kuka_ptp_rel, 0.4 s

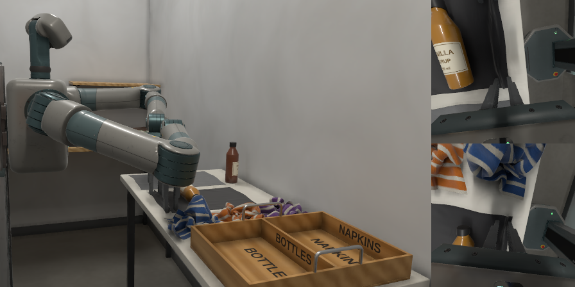R joints 70 51 -75 133 -99 98 -8, 439 -231 14, 0 0 -100, -100 3 0, 23. L joints 94 12 -103 117 88 -77 13, 442 -29 14, 0 0 -100, -100 3 0, 22. Torso joints 608. Base. Camera 32 -1506 445, 40 90 -16, 92 -40 4

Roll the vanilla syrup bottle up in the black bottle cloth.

R: PTP_REL {A1 0.10, A2 -0.21, A3 0.04, A4 -0.77, A5 -0.14, A6 -0.02, A7 -0.63}
R: GRIP(12.7)
L: PTP_REL {A1 0.04, A2 0.12, A3 0.11, A4 -0.69, A5 0.17, A6 -0.03, A7 -0.81}
L: GRIP(12.3)
